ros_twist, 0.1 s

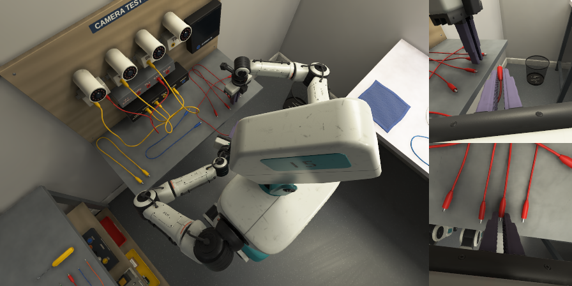R 439 -290 24, 0 1 -100, 0 -100 -1, 10. L 323 -199 53, 37 -86 -36, -92 -39 0, 10. Base. Camera 107 223 1038, 22 -27 -94, -69 -72 4

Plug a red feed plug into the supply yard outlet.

right_twist: {linear: {x: 0.001, y: -0.006, z: -0.020}, angular: {x: 0.04, y: 0.05, z: 0.10}}
right_gripper: {position: 0.026}
left_twist: {linear: {x: 0.000, y: 0.000, z: 0.000}, angular: {x: 0.00, y: 0.00, z: 0.00}}
left_gripper: {position: 0.000}
cmd_vel: {linear: {x: 0.000, y: 0.000}, angular: {z: 0.00}}
